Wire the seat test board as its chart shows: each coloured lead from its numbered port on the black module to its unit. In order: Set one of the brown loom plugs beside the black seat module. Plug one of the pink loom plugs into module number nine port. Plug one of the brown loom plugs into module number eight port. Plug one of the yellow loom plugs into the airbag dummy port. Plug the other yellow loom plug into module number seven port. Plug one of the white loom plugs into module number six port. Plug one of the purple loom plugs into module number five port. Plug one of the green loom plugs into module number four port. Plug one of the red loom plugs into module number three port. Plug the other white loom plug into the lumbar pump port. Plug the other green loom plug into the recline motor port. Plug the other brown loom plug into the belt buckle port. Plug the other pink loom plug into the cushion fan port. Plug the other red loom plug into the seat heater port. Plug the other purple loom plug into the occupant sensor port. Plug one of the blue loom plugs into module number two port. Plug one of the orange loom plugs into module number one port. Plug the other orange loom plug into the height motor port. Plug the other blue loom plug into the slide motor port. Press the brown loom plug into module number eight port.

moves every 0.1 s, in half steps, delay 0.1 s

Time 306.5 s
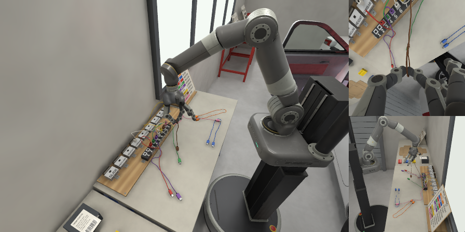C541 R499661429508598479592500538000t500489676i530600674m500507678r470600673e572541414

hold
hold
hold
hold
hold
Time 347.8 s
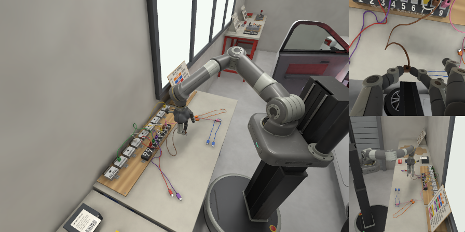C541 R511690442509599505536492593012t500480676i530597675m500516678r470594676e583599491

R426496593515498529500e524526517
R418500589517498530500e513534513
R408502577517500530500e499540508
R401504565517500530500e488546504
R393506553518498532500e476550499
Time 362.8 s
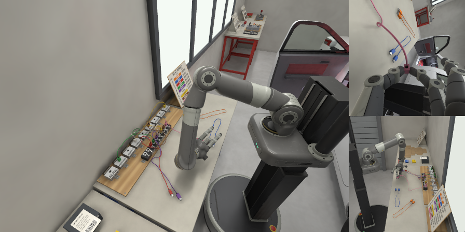C541 R547707426552541574546413516008t500483676i530594677m500514678r470594676e532592418

R492584471513490536500e482560440
R499572493506492526500e489550468
R501550502501496514500e493538485
R501528502
hold
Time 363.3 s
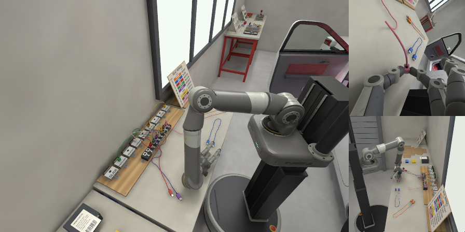C541 R544727418535543583566426510008t500483676i530594676m500514678r470594676e527608402

R501502502t500506498m500489496
Rt500501500m500499500
Rt500499500m500501500
Rt500497500m500502500
Rt500496499m500503499
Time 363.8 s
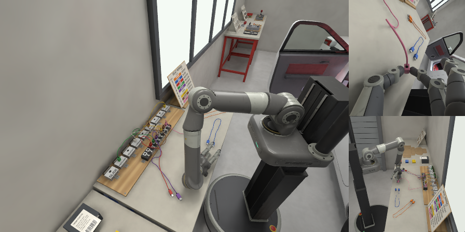C541 R544728418535544583567426511011t500482676i530594676m500516679r470594676e527609403

Rt500495499i500507497m500505499r500507497
Ri500519490r500516491
Rt500498500i500523486m500502500r500517491
R499498493t500498500i500519487m500502500r500516490
R501496479i500513490r500513491
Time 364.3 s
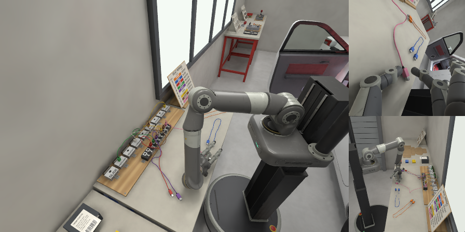C541 R544728418535544583567426511021t500477676i530610669m500521678r470607670e527609403

R502494465i500508493r500512491
R503494456i500505496r500509493e502504470
R502494455i500503497e502506470
R501494460e503502472
R502484470r500501499e505488478
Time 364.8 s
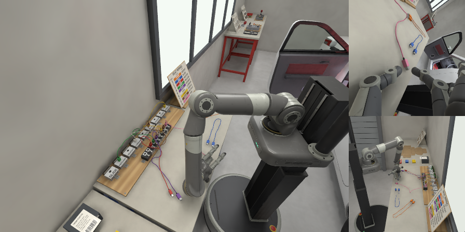C541 R544727408535544583567427511023t500475676i530624658m500522678r470623658e527609396

R501464486r500501499e507472492
R502460499i500501500e507464502
R500478503e504480502
Re500500500
hold
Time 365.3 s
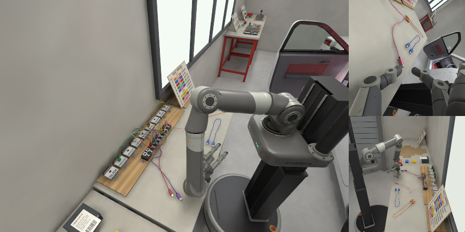C541 R544720405535544583567427511024t500475676i530626656m500522678r470624657e529602394

hold
hold
R495486504494500502500
R488472507485500504500
R487466513469500507500
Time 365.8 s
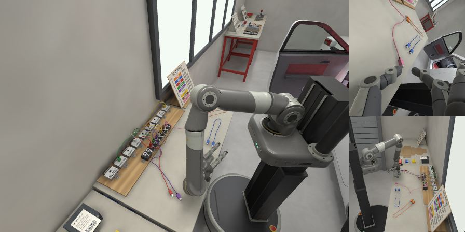C541 R544719405534546582567427512024t500475676i530625657m500522678r470624657e529601395

R490468516456500510500
R496472521455500511500
R506478526456500510500
R509484526458500508500e560426603
R511488527459498510500e566432588
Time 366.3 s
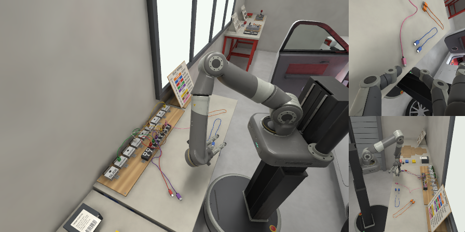C541 R543711410528577557573445539024t500475676i530625657m500522678r470624657e538580424

R513492526462498510500
R514496527464498509500
R514498527465496508500
R515498524465494508500
R515502524464494503500e583504605
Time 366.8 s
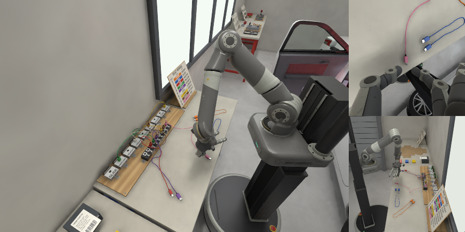C541 R546710416519594527575469558024t500475676i530625657m500522678r470624657e557567450

R514506527462492495500e582528611
R514510530461488490500e582546608
R511518527457490486500e577570608
R510526522452492479500e566596601
R505530516455494480500e551604582
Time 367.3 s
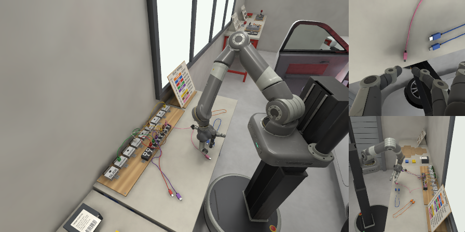C541 R550713423526596492568488572024t500475676i530625657m500522678r470624657e579576479

R502530509462498485500
R500528503474500490500
R500526500488500494500
R499518498
R499506498
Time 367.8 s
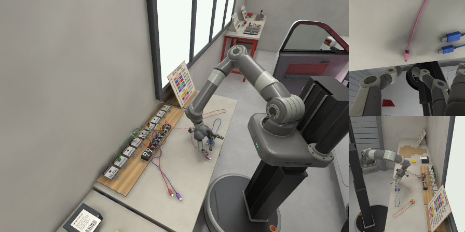C541 R550720424536588468566500575024t500475676i530625657m500522678r470624657e587598493

hold
hold
hold
R500510500505504506500
R503522500513508513500
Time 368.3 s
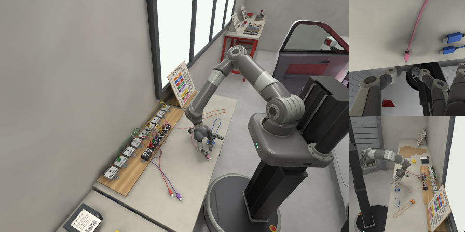C541 R550721424536588469566500575024t500475676i530625657m500522678r470624657e586598493

R503528500518512519500
R502530499519512521500
R503530497515510516500e487486490
R502528499510506512500e488500494
R500522500e490506498
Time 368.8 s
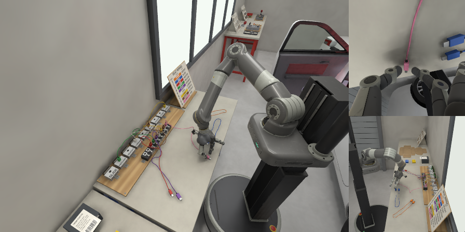C541 R551730424519596480573500568024t500475676i530625657m500522678r470624657e585594491

R500514500e494508499
R500508500501500502500e497504500
R499502498e496500498
R496496495e495498497
R492492493e493496495
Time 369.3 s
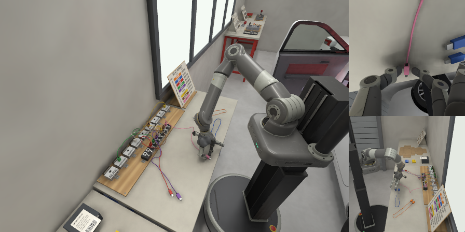C541 R550732424517597481573501568024t500475676i530625657m500522678r470624657e583595490

R490490490e493496495
R488490489
R488492489
R490494490
R488496489
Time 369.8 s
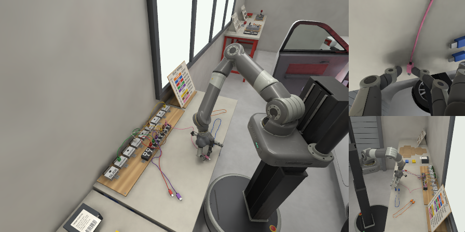C541 R548730421517597481573501568024t500475676i530625657m500522678r470624657e581594489

R487496487
R487498487
R487500490
R493494495497498497500
R497486500492496491500
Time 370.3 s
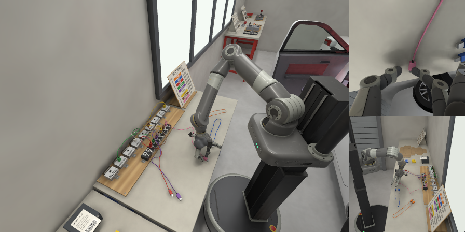C541 R544729418517597481573500568024t500475676i530625657m500522678r470624657e577594487

R499484506487492484500
R502484509482488478500
R503488510481486477500
R506492513478486476500
R506492513478486476500
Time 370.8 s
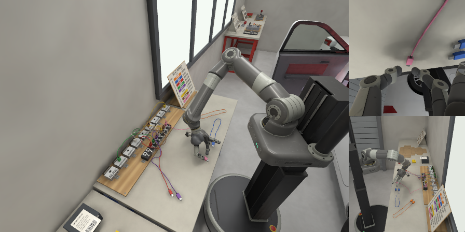C541 R545725420536589471566499575024t500475676i530625657m500522678r470624657e578600490

R504492515481486477500
R503496510485488481500
R502498506489492486500
R503498503
hold
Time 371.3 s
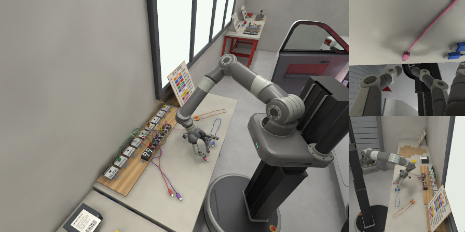C541 R546723422552577463558500581024t500475676i530625657m500522678r470624657e576609490

hold
hold
hold
R500510500500504500500
R498522501500508500500e510522510
R498528501500512500500
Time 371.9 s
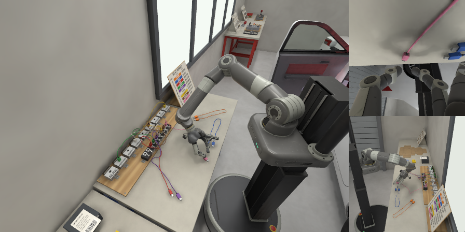C541 R546724422553576462559500581024t500475676i530625657m500522678r470624657e575610490

R498530501500512500500
R500530500500508500500
R500526500500504500500
R500520500
R502512499
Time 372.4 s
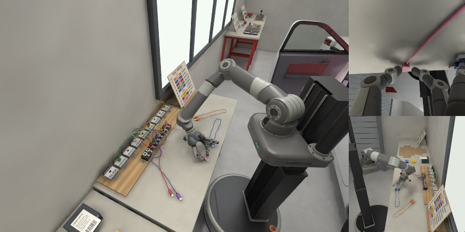C541 R546732423550576458565500576024t500475676i530625657m500522678r470624657e577617492

R500506500i500499501
Ri500499501
hold
Rt500504500m500495500
hold
hold
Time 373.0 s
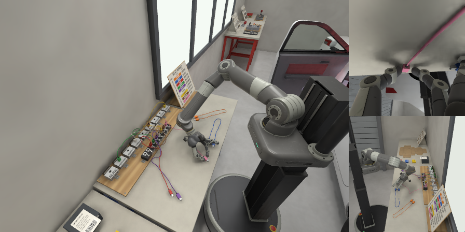C541 R546733422550576458566499575023t500476676i530626656m500521678r470624657e576618492

Rt500504500m500495500
Rt500504500m500495500
Rt500502499i500498502m500496498
Rt500507497i500495504m500489495r500494505
Rt500512495i500491508m500482491r500493506
Rt500513495m500482492r500493506
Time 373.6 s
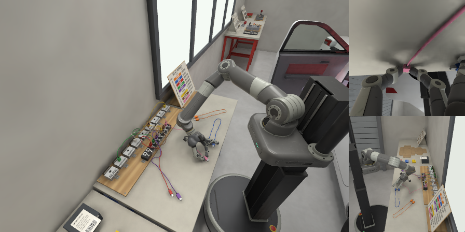C541 R546733422550576458566499575014t500478676i530626656m500516678r470624658e576618492

Rt500513495r500492506
Ri500492507r500492506
Ri500490508r500492506
Rr500492505
R500490497i500492506r500492505
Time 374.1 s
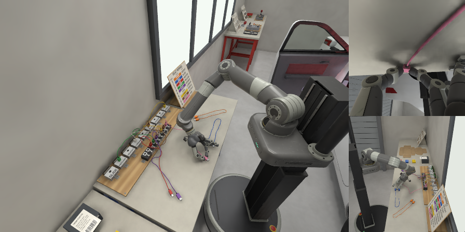C541 R546733423550576458565499576012t500479675i530619662m500515677r470612667e576618492

R500466497i500490507r500492504
R499438511502500506500i500492505r500492504
R493414536510498515500t500509497i500493504m500489496r500493504e545412508
R488406558516496523500t500505498i500492505m500494498r500493504e562400507
R486416578520496525500t500507498i500492504m500492498e568404501
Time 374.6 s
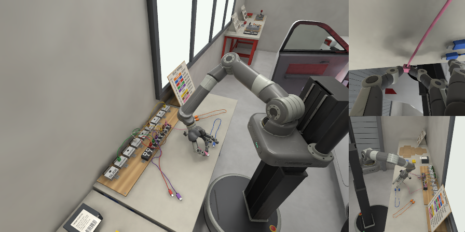C541 R545721426545580461565500576013t500479675i530607670m500515677r470600674e581605492

R482428589520496525500t500508497i500494503m500489496r500498501
R480432593519494523500t500510497m500486495
R480434593520494522500t500508497i500496502m500488496
R480434596522496524500t500509497i500496502m500487495e572442488
R477440596521496526500t500511496m500485494r500499500
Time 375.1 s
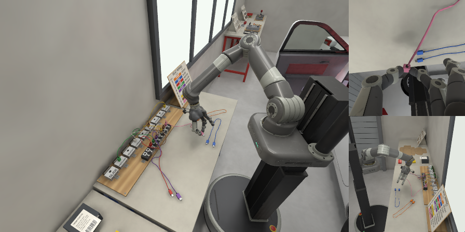C541 R540700451525595480561500579013t500480675i530599675m500516677r470596676e601581491

R471450598520496525500t500509497i500497501m500487495
R461464601520496525500t500510496m500485494e543484496
R451480601523496525500t500512496m500483493e535502505
R448492601521496526500t500512495m500482492e524514511
R445498601521496526500t500513495m500481492e519520513
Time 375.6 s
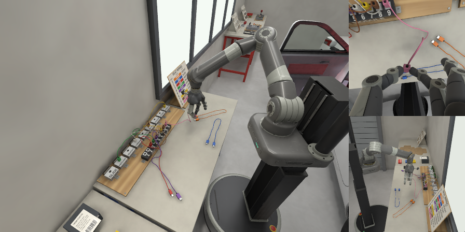C541 R529688479501600501558499581013t500480675i530594677m500516677r470595676e616574490

R441500599521496526500e513526516
R435502594521496526500e505532516
R426504586523496528500e494538518
R413508570523496528500e478540518
R399510553523496528500e463540515
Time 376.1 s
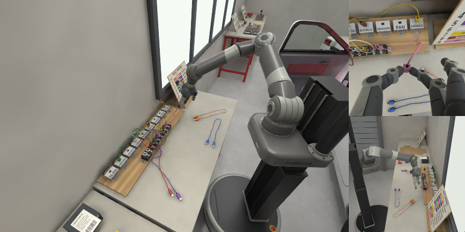C541 R512688507477595519555496583012t500480675i530594676m500515677r470595676e618583494

R391514537523496528500e450544512
R389516528524496530500e445550511
R386520525524496530500e442560511
R398540521523496528500e445576511
R416566517523496528500e461606516
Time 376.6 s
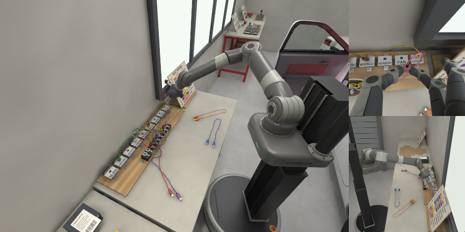C541 R482691519454581536553492585012t500480675i530594676m500515677r470595676e604596498

R440584512520496525500e477620516
R467588506512498518500e488608510
R486576501506500511500
R493556498
R495532497
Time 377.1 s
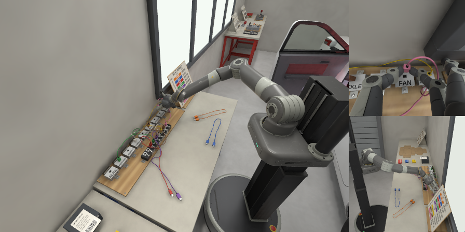C541 R467710523441567545552489584012t500480675i530594676m500515677r470595676e597621500

R499514498501500502500t500509497m500486495r500499500
Rt500508497m500487495
Rt500505498i500499500m500492497
hold
hold
R506504501501492502500i500501500
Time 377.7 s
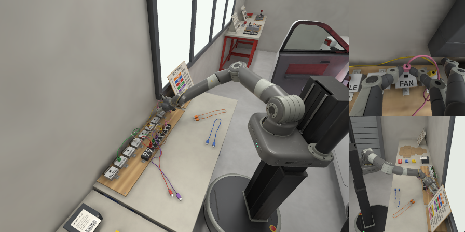C541 R466714523440566546553489584013t500479675i530594676m500516677r470594676e596625500

R513508500503484503500e529508510
R517508502503482503500t500507498m500490497
R517508505503484500500t500508498m500488496r500501500
R508510501501488502500t500509497m500486495
R503514500500492500500t500508497m500488495
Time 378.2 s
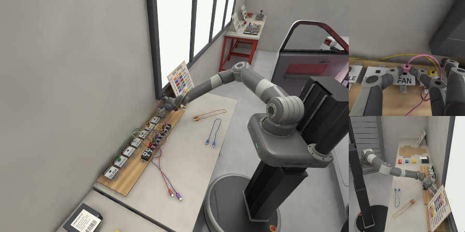C541 R469716523434564540543488589013t500479676i530595676m500516678r470594676e602625501

R500512500500496500500t500507498i500499500m500490497r500499500
R500508500m500492497
R502508499
R501508502i500501500m500491497e503514500
R500510500
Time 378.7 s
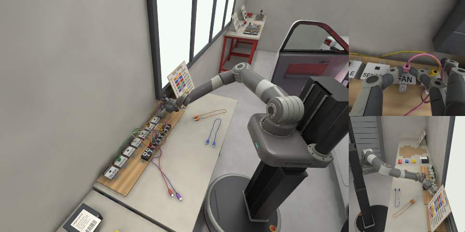C541 R470719523432564537539488591013t500479676i530594676m500515678r470594676e603627502

R500510500
Rt500508497m500489496r500501500
Rt500509497m500487495
Rt500511496m500485494
Rt500512496m500483493
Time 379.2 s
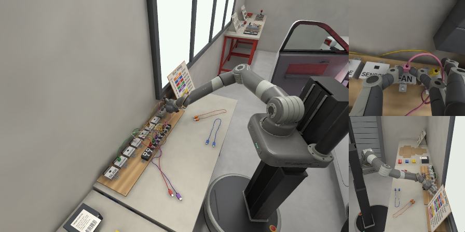C541 R470720523432563537539488591012t500480676i530595676m500515678r470595676e603629502

Rt500513495m500481492
Rt500514495m500480492
R498506501t500516493i500501499m500476489
R498512501502500499500t500522490m500467483r500501500
R497518500503500497500t500523489m500466482
R497520500506500498500r500499500
R497524500507500497500i500499501
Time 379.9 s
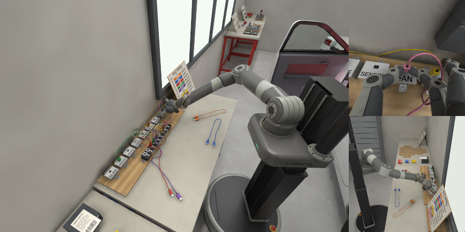C541 R470721523432563538539487591011t500481675i530596676m500515677r470596676e603630501

R496528501506500495500
R497530503
hold
R498526504500500497500
hold
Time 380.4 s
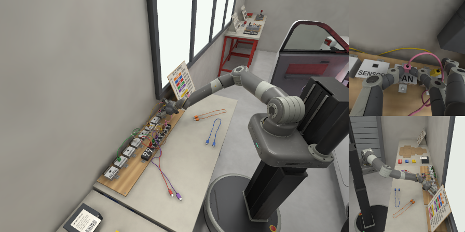C541 R469723523433562541538482591011t500482675i530596676m500516677r470594676e601632501

hold
R498512501
R499502498t500521491i500499500
R499500498t500516494i500507496m500474488r500508496
Rt500505498i500517491m500491496r500520489
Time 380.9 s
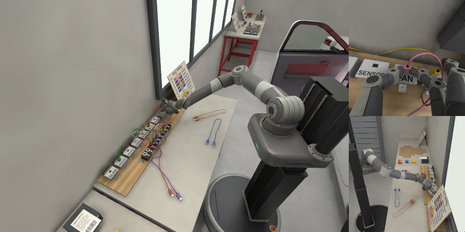C541 R470723523433562541538482591011t500481675i530595676m500515677r470594676e601631501

Rt500498500i500522486m500503500r500524486
Rt500497501i500519487m500504501r500520487
Rt500497501i500514489m500504501r500513489
R500500500t500497501i500509493r500507494
R506494495t500497501i500505496m500501500
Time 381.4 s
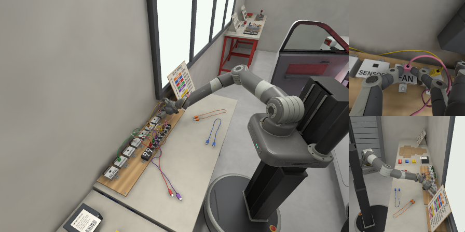C541 R469723523434563541538481591017t500480675i530620661m500520678r470621661e601630501

R515488490500502500500t500494501m500502500e518500503
R529484485500508500500t500496501
R539484479500516500500t500498500
R548480474500524500500
R551468471500528500500
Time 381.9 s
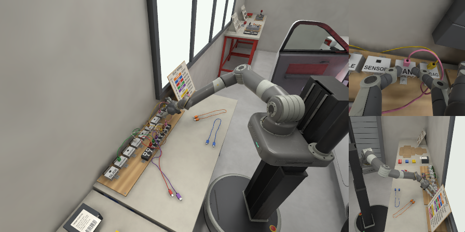C541 R476719520436563545544481588024t500475676i530624657m500522678r470625657e606630502

R551446474502518499500e531474506
R547424475500506497500e538450508
R547414459491504492500
R544418434482504484500
R534442405478502479500e491408489
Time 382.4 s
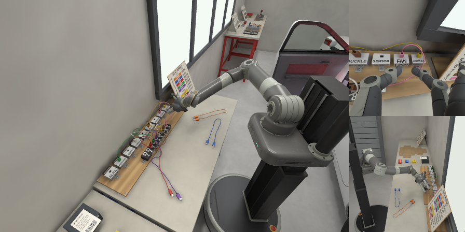C541 R490703511444565551555483582024t500475676i530624657m500522678r470625657e615619503

R523462386475502479500e469428484
R519476377475504479500e451436481
R515484375477504478500e441442478
R509492374477504478500e430454474
R505498375475506479500e426466472
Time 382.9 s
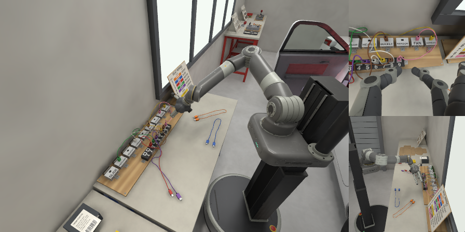C541 R497693480459584537555491583024t500475676i530624657m500522678r470625657e607599499

R499506375475506479500e419478470
R493512374475506479500e411492466
R489516375475508479500e409502463
R488518374476510480500e412506461
R489516375478514482500e415508458
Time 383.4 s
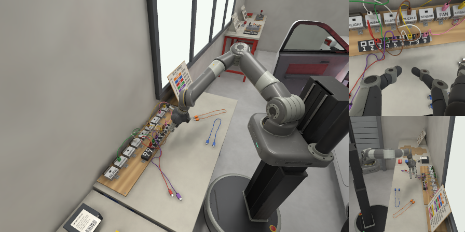C541 R497695446478596519560498580024t500475676i530624657m500522678r470625657e585594491

R492516375478516482500e417514454
R492518375479516484500e421520453
R490518377480518485500e427520451
R491518378481518487500e431524450
R491518378480516485500e437530451
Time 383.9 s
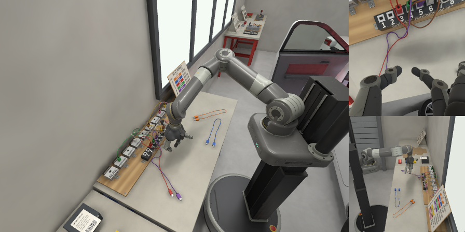C541 R495700414494600503570502571024t500475676i530624657m500522678r470625657e562598478

R491518378479514484500e440540451
R491520381478512482500e443546448
R491526381476510480500e447554448
R492536388478508482500e453568451
R494554423480506485500e467574465
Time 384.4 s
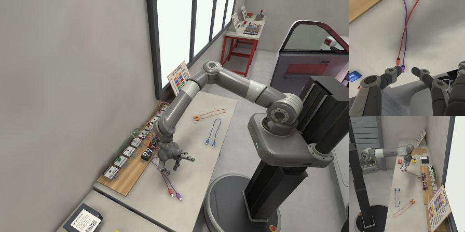C541 R493706376512598482581501559024t500475676i530624657m500522678r470625657e544609462

R497568461486504489500e483574485
R498556488491502495500
R499538498
R501520502
R500504500
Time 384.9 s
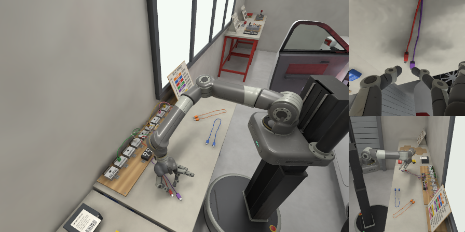C541 R492720365520594471583500556024t500475676i530624657m500522678r470625657e539625456

hold
hold
hold
R498512501501502502500
R498522501501504502500
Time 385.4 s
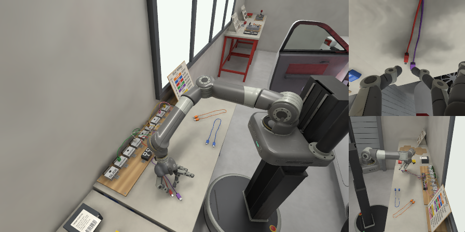C541 R492721365519594471583500556024t500475676i530624657m500522678r470625657e539625456

R497530500504506502500
R497532500
R500532500503502503500
R498528501501502502500
R500518500
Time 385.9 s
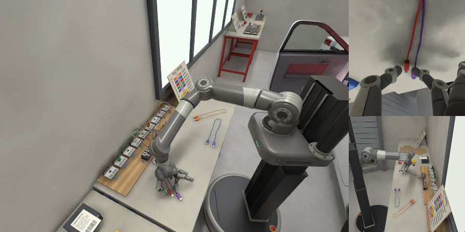C541 R492730365517595473585500553024t500475676i530624657m500522678r470625657e538628455

R500512500
hold
R497502500
R495496497
R491494495e498504494
